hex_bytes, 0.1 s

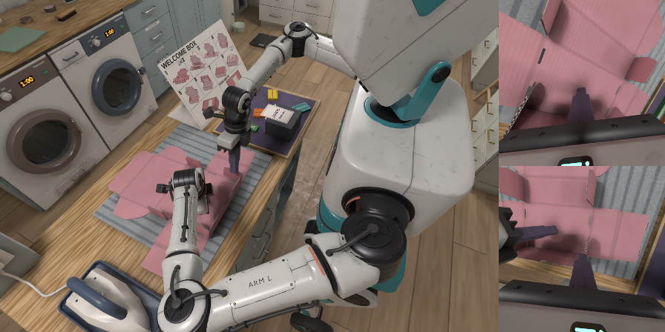R -65 705 535, -8 99 -15, 44 17 88, 0. L -161 775 455, 1 94 35, -16 -34 93, 0. Base. Camera 791, -2 79 61, 100 2 0

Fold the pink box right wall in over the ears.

8477DB7397F383F7F6FFF800800800800800800FFC800800800
